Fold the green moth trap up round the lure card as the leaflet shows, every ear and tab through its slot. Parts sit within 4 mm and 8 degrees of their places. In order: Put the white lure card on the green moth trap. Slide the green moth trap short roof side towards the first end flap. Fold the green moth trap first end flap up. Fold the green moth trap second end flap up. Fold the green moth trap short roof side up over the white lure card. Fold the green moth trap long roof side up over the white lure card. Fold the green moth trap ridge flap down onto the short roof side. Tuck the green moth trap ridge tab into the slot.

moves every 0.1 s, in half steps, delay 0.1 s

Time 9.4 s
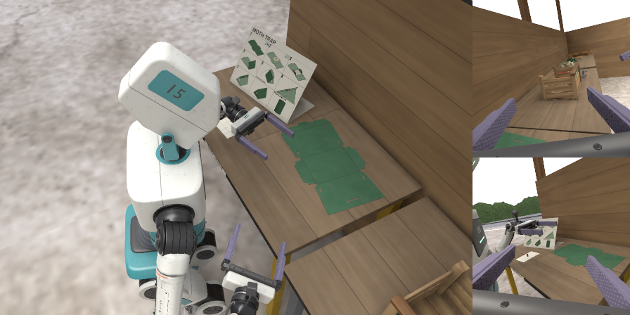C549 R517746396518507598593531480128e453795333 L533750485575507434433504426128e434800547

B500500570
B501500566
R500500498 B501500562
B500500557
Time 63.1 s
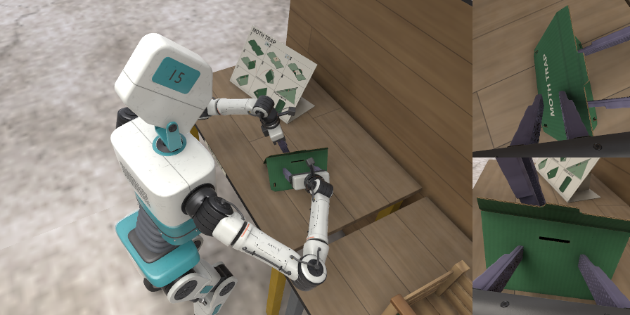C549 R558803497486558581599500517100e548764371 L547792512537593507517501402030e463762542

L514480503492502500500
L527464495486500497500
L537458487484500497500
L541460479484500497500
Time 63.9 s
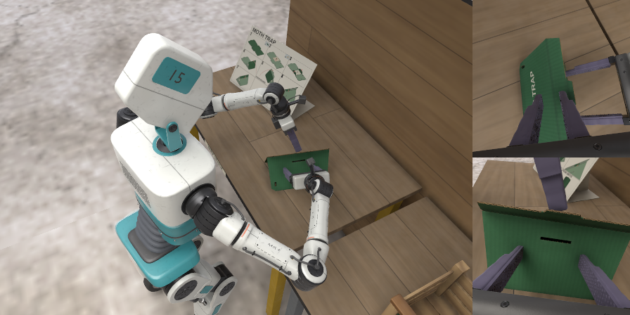C549 R559803497487557581599500516100e548764371 L557783507540591487516479404030e468757538

L508526489482500497500
R496504501502498500500 L506528491484498497500
R498498489512498502500 L506526491490498498500
R501488476521498506460 L504522491494500499500
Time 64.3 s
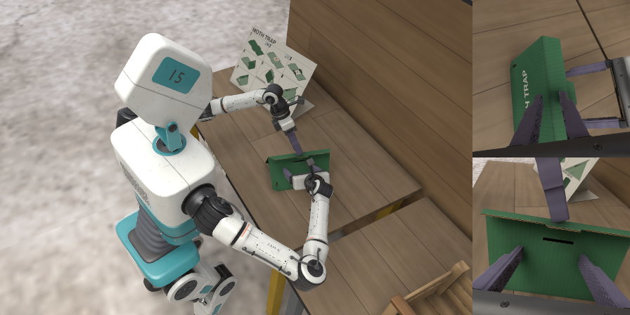C549 R558803497486554583599500517100e546764369 L559787505542588477516468407031e466762538

R502472466526500505460 L501520496
R500456465528500505460
R498442479529500506500
R499434496531500506460
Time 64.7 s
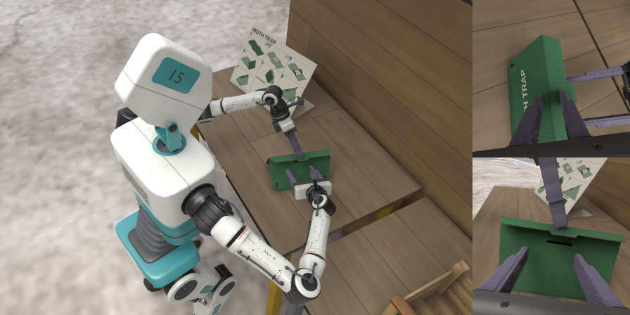C549 R558794490484536592599500517060e541764359 L559788504543587476516466407031e465763538

R499438508531500506460
R497450514531500506460
R498472522528500505460
R497492528520500504460
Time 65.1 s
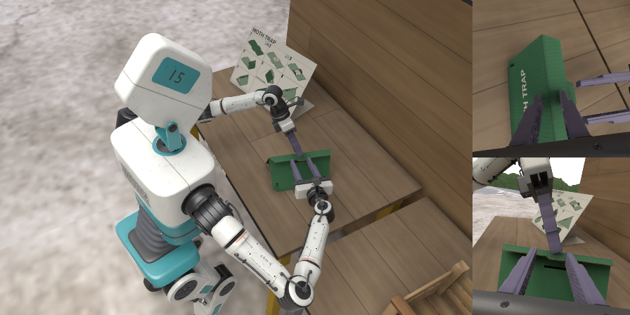C549 R558783493484513598599500517031e537772359 L559788504543587476516466407031e465763538

R498514520510500502469
R499530508
R500540500494500499500
R500544498488500500500
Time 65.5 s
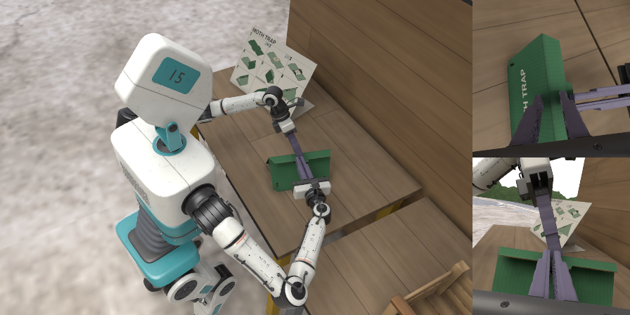C549 R557788495483510598599500517000e535778362 L559789504542588476516467407031e465763538

R502540498488500498500
R500532502488500498500
R499520506 L500500500
R498508512
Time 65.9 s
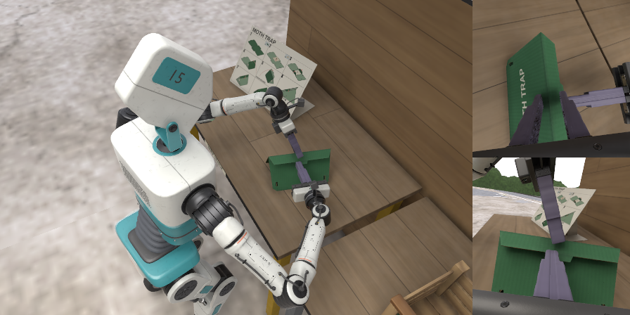C549 R557794496484517597599500517000e536777363 L559789504542588476516467407031e465763538

R497502514
R495496515
R495490515
R495486515
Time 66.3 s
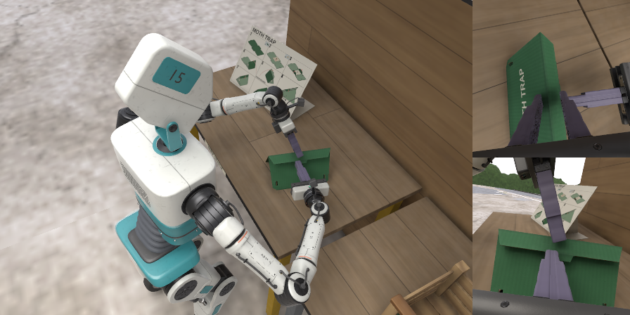C549 R557794498484518597599500516000e537777364 L559789505542588477516468407032e465763538

R496486511
R496484509
hold
hold
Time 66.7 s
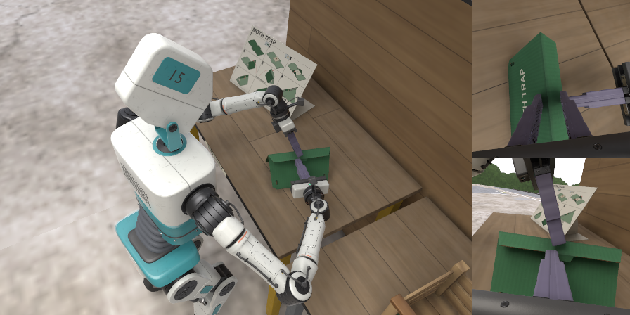C549 R557793498484518597599500516000e538776364 L559789506542588478517469406033e465763539

hold
hold
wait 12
R497502506
R498508500
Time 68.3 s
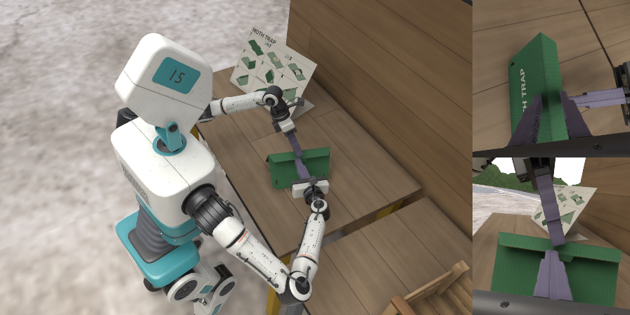C549 R557793498484518597599500516000e538776364 L558789506542588478517469406033e465763538

R500508490
R502508476 L502502490500500500500
R507516463492500499500 L501504494514500503500
R510520455484500497500 L501508496528500505500
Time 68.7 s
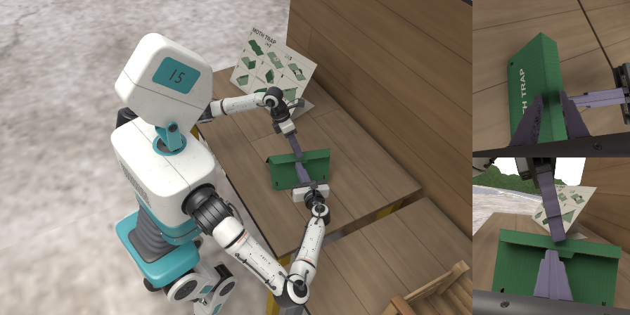C549 R558795493484520597599500516000e536775361 L559790504541589481516473405031e467762537

R515524452482500497500 L501514496533500506500
R519526455484500499500 L500516500533500506500
R513516472490498498500 L500514500522500504500
R506506491496498499500
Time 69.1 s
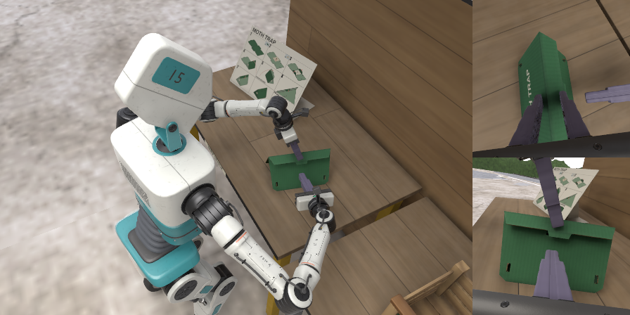C549 R560800484484530594599500517000e536768356 L559791504538592502517495402031e471757534

hold
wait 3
R500500500
R498498500
hold
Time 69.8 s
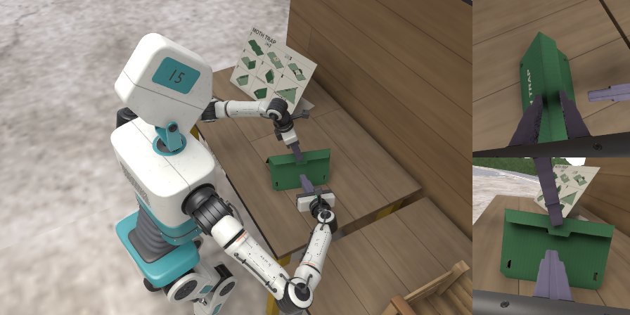C549 R561800484484531594599500517000e536768356 L559791504538592502517495402031e471757534

hold
hold
R505490507 L500506500492500500500
R508482512 L500504500484500499500e489520506
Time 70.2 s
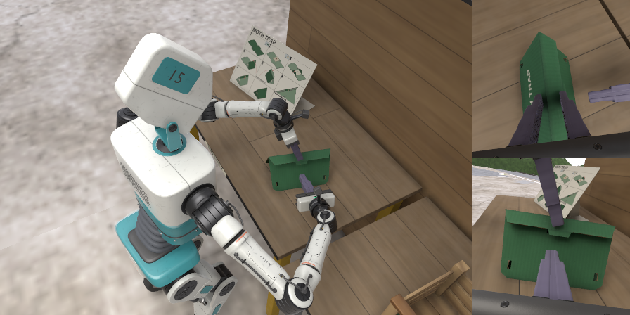C549 R561799485484531594599500517000e537768356 L559791504538592500517493402032e470757534

R506486509 L500500502478500496500
L500498502474500495500
L499496504472500497500
L499496504474500495500
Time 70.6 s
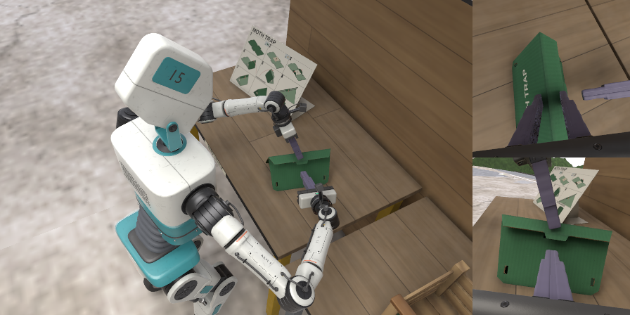C549 R561797486484531594599500517000e538767357 L559790504541590483516474405031e467762537

L499500504484500497500
hold
hold
R498482512502500500500
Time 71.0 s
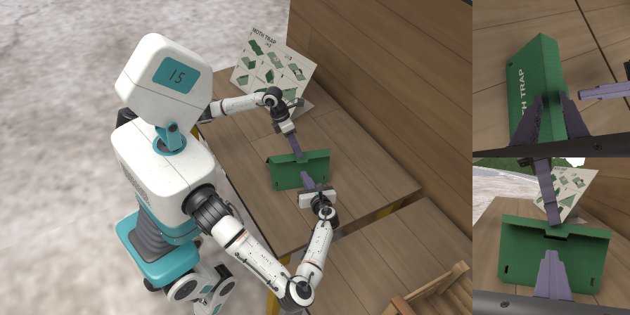C549 R562797486484531594599500517000e538767357 L559789504542587476516467407031e465764538

R496462522506500501500
R495450528516500503500e504508511
R494448529526500505500
R496462532528502505500
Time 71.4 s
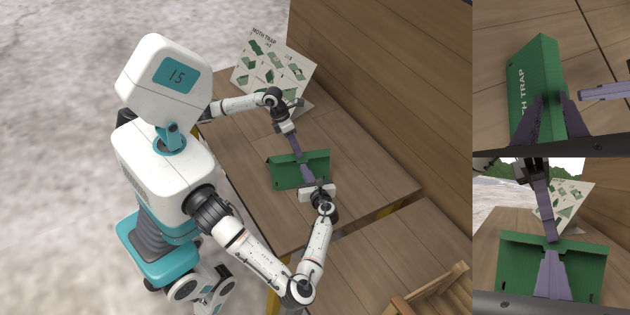C549 R560787491483520597599500517000e538770359 L559789504542588476516467407031e465764538

R496486530524502504500
R496508520514500503500
R499522506
R500528500494500499500
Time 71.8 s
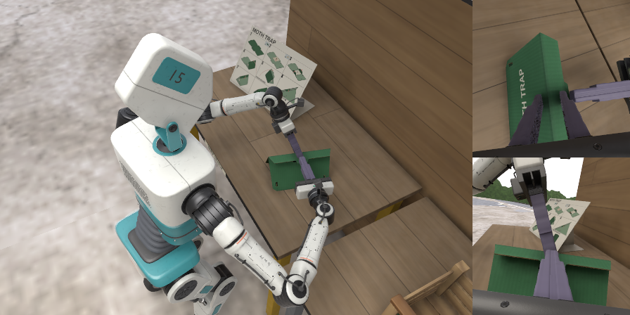C549 R560787496483509598599500517000e535778363 L559789504542588476516467407031e465764538

R500528500488500498500
R500528500488500498500 L502500500
R500524500490500498500
R500514500494500499500
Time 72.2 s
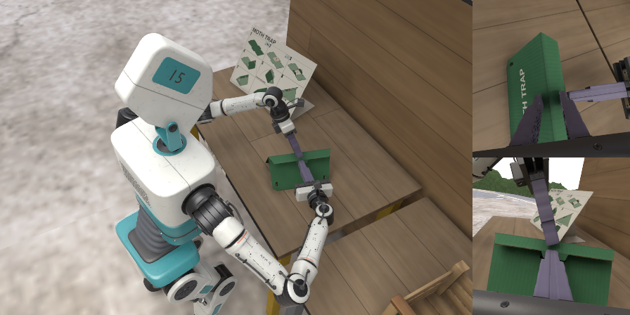C549 R560793496483516597599500517000e537776363 L559790505542588477516468407031e465764538

hold
R500502500
hold
hold
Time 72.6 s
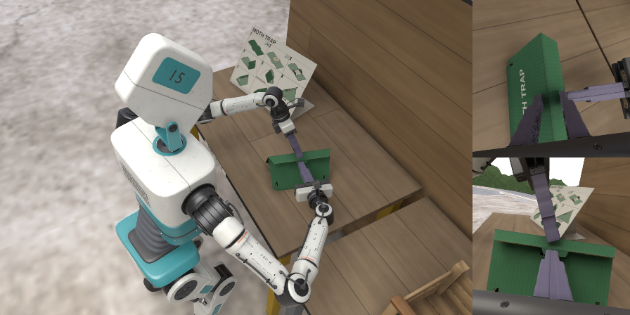C549 R560794495484517597599500517000e537776363 L559790505542588477516468407031e465764538

R501500494
R502498490
hold
R500500502
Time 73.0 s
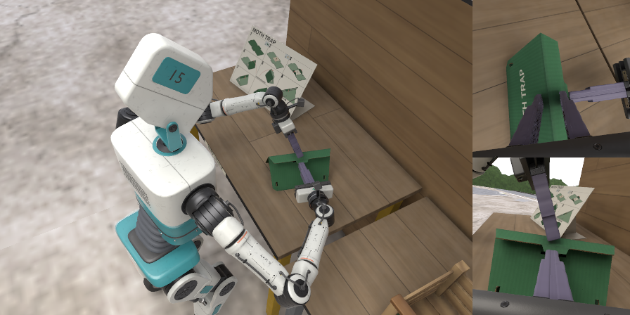C549 R560793494483517597599500517000e536776362 L559789504542588477516467407031e465764538

R499502506
R499504508
R498504510
R498504512
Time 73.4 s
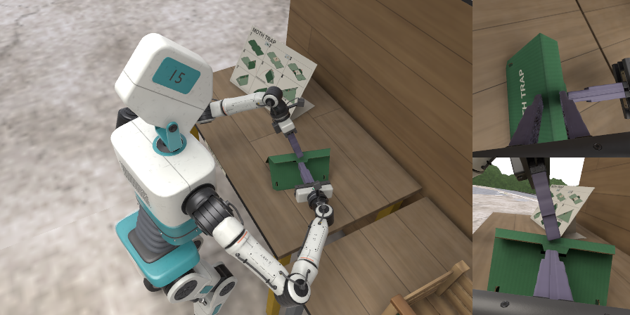C549 R560794495484517597599500517000e537776363 L559789505542588477516468407031e465764538

R498502512
R498500512
R498496512
R497494514
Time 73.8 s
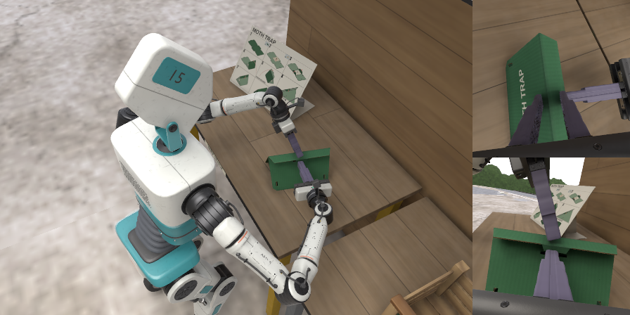C549 R560795497484517597599500517000e537777365 L559789505542588477516468407031e465764538

R497492514
R498492512
R499490508
R499490504
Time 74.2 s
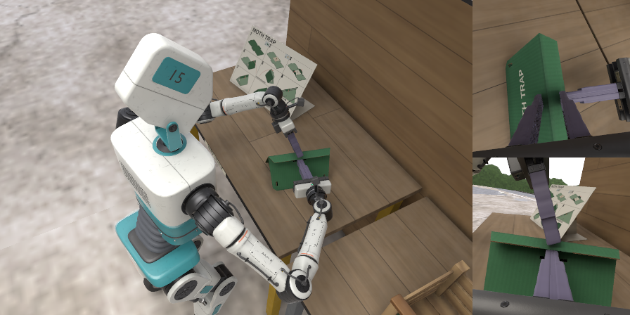C549 R559793500483517597599500517000e538777366 L559789505542588477516468407031e465764538

R502492502
R502492502
hold
hold
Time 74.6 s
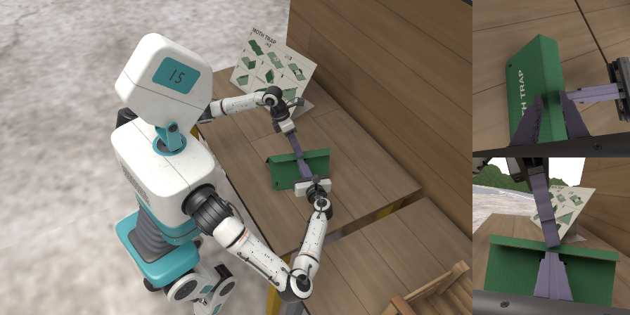C549 R559792500483518597599500517000e539776366 L559789505542587476516467407031e465763538

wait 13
R500498500
R500504498
R501510492
R504514480
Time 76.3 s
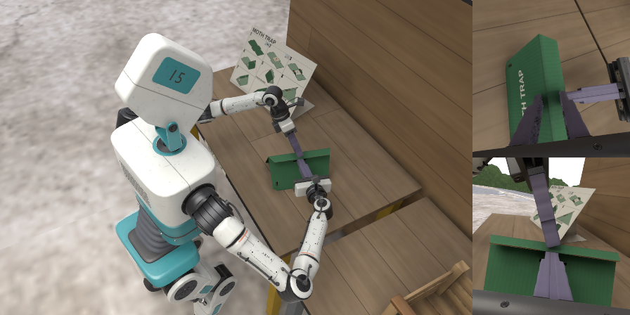C549 R559792500483517597599500517000e538777366 L559789505542587476516467407031e465764538

R506514471498500500500 L500506500504500501500
R507516461492500499500 L498508498516500503500
R509520455486500497500 L499512496529500508500
R516524450482500497500 L501514496535500509500
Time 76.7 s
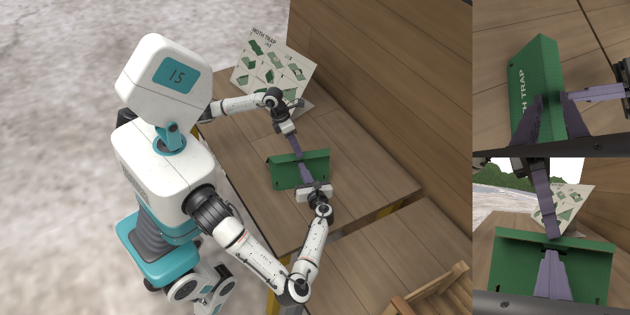C549 R560796492484521596599500517000e537773360 L559790504541590483516475405031e468761536

R519526453482500497500 L500516498533500506500
R513518472 L500514500522500504500
R506508491496500501500
hold
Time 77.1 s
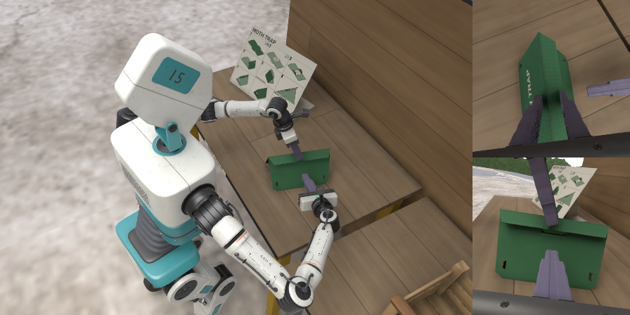C549 R563800484484530594599500517000e537768357 L559791504538592501517495402031e471758533

hold
L500510502506500503500
L499514504510500502500
L499518506508500501500
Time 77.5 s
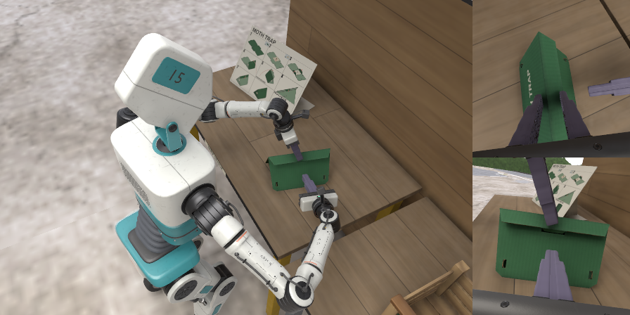C549 R563800484484531594599500517000e537768357 L559791504538593504517497401031e471757533

L499522508
L499526508
L499528506
L499530504
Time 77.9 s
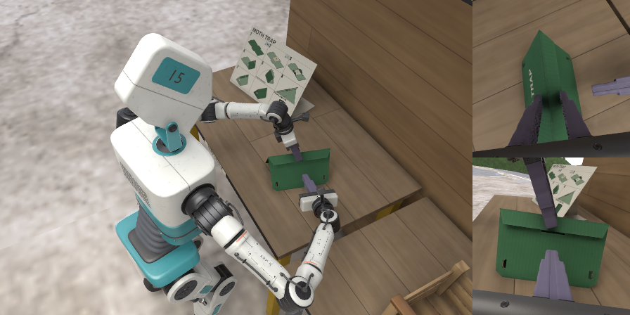C549 R563800484484531594599500517000e537768357 L559793505538592506516500401032e471758533

L500532500
L500536500
L500536498
L501532496
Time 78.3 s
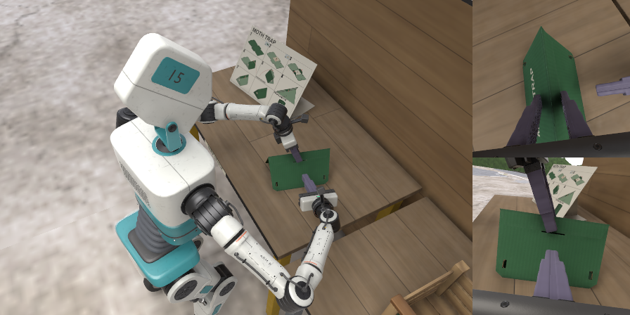C549 R563800485484531594599500517000e537768357 L559796506538592507517501401036e470759534

L499528496497500504500
L499528496497500504494
hold
hold
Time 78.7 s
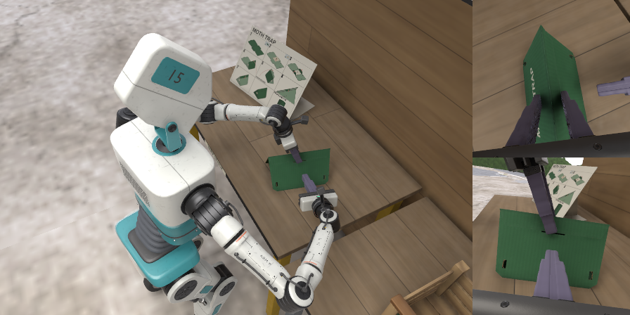C549 R563800484484531594599500517000e537768357 L559796506538592508517502401036e470759533

hold
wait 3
R503496496498500500517 L499516496495500503514
R504492491494500499533 L499508496
R504490489494500499500 L499502496
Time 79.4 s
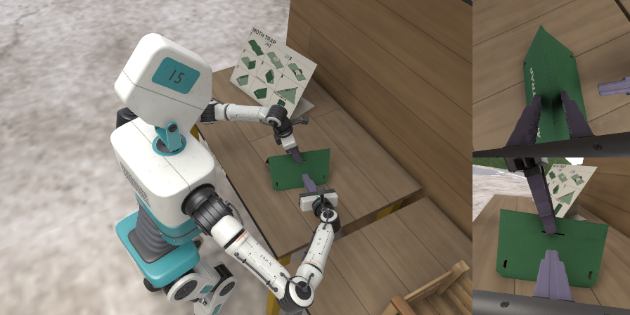C549 R564799483485533593599500516003e538766356 L559796506538592508517502401040e470759533

R502488488494500499540 L500496498
R502488488494500499525 L502484500
R502488488494500499524 L500472500
R500490488494498499500 L490460498
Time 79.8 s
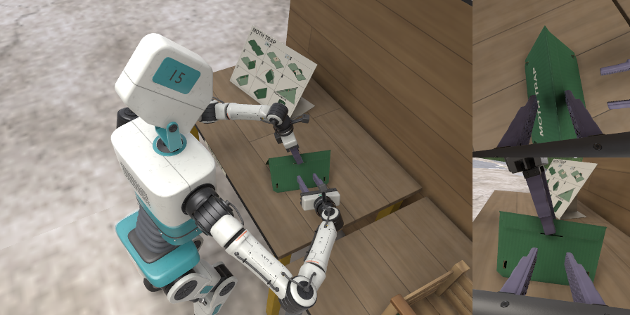C549 R564796481485537592599500516067e538761354 L559793506537593506517500401050e471757533

R500490490494498499516 L480450496500500500514e501486504
R502490488494500499500 L474440497501500494500
R502490488494500499516 L470436496503500486530
R502488488494500499500 L468434498503500482500e478478541
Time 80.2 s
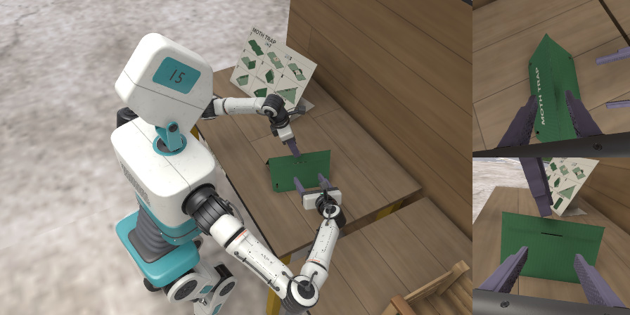C549 R564794478485541590599500517100e538757352 L553780505542590507517500401050e469755537

R502488490494500499500 L467438500503500484500e477464545
R501494494 L478462500502500490500e484472530
hold
hold
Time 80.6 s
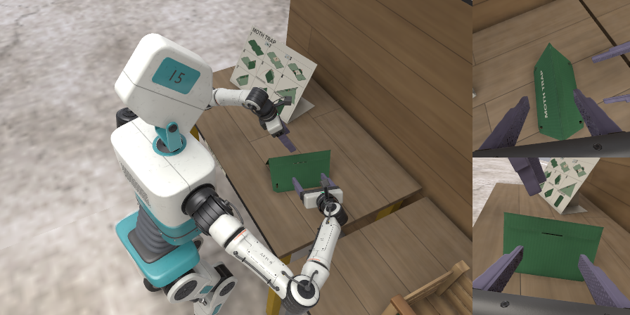C549 R565792477485544589599500517099e539755352 L548772505550586509517500401080e466750543

L502502498
hold
hold
hold
L463508503509512496500
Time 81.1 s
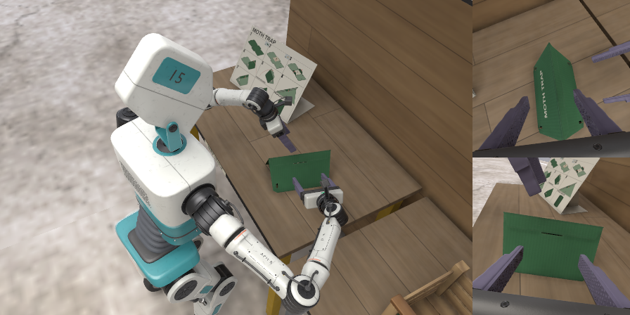C549 R565792477485544589599500517099e539755352 L549772505549587508517500401080e466750543

L428516507518522491500e447516553
L413522510520526490500e433508563
L415524506520526492500e432504558
L422526506520528492500e432514548
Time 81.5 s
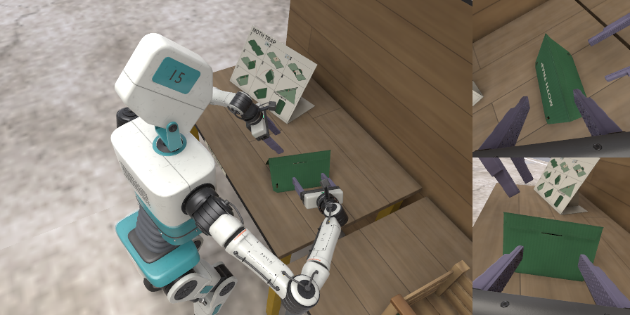C549 R565792477485544589599500517099e539755352 L534775506557582511501512401080e453752555

L429530507520528492500
L443534510520526492500
L455538510520526492500
L470544509520526492500
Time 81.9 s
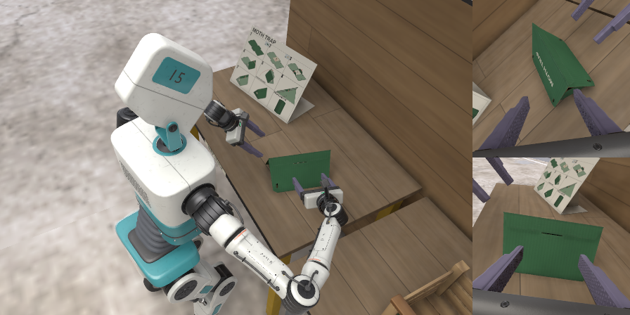C549 R565792477485544589599500517099e539755352 L520782508565575510483528406080e439757563

L480550508520526490500
L490552508520528490500
L498554510520528492500
L502556511520526490500
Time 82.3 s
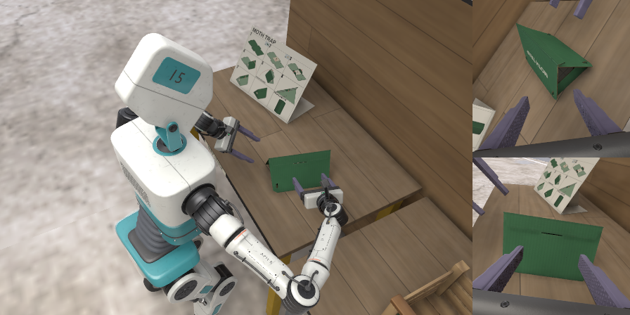C549 R565792477485544589599500517099e539755352 L516793510573568507467544417080e424762566

L502554509518524489500e443528501
L501534504511516494500e464518499
L500510502
hold
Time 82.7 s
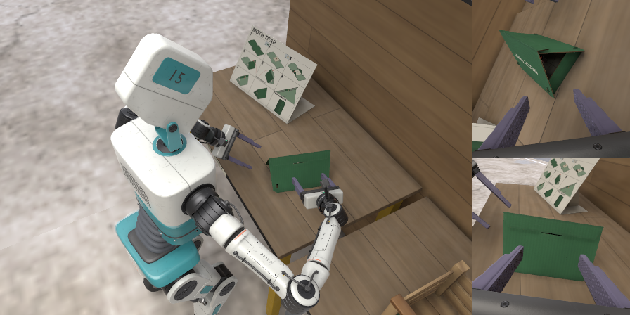C549 R565792477485544589599500517099e539755352 L517802511577563504459555428080e416766567

hold
hold
hold
hold
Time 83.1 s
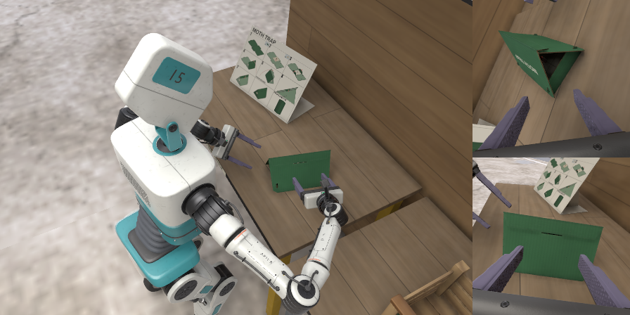C549 R565792477485544589599500517099e539755352 L516802511577563504459555427080e416766567

hold
hold
hold
hold
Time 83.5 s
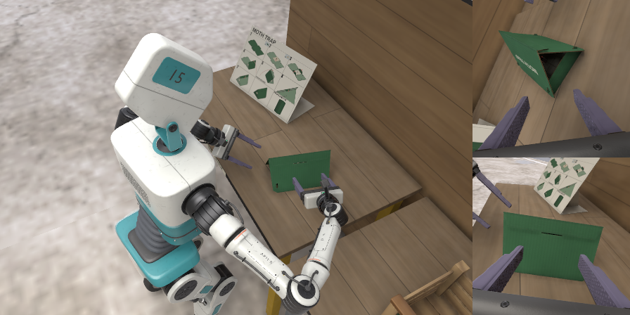C549 R565792477485544589599500517099e539755352 L516802511577563504459555427080e417766567

done
